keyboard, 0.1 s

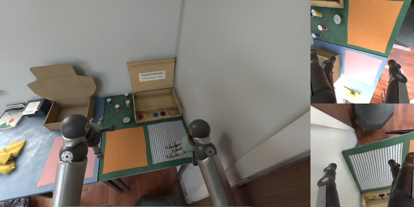R 161 665 248, -1 100 0, -100 -1 0, 126, tips 0 -76 145, 23 102 130, 0 74 147, -23 102 130. L -262 566 272, -8 96 27, 24 28 -93, 126, tips 0 76 145, 23 -103 129, 0 -74 147, -23 -103 129. Base. Head 0 49. Camera 790, 0 75 66, 100 1 0

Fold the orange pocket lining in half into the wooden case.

R> a2 w1 L> a2 f1 w1 B 10 20 -1.3
